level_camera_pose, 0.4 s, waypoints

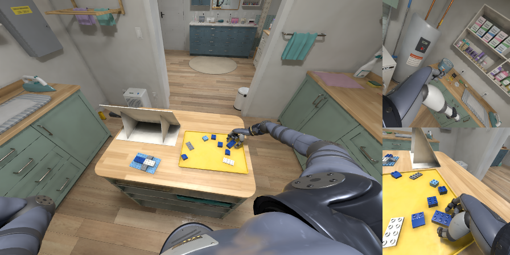R 265 679 489, -37 88 -31, -65 0 76, 29, tips 15 16 124, 15 78 126, 6 43 74, -10 41 66, -21 39 59. L -657 136 41, -66 29 69, 71 -4 70, 96, tips 15 12 123, 21 -106 124, 4 -106 125, -13 -107 122, -28 -104 102. Base. Head -23 47. Camera 706, 0 74 68, 100 0 0
R566670372463588469435500576029t500500500i500500500m500500500r500500500l500500500 L336534260434529569571496570096t500500500i500500500m500500500r500500500l500500500 B500500500 E500500

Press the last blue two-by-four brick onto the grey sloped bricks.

R566670372463588469435500576017t500509500i500490499m500501500l500500499
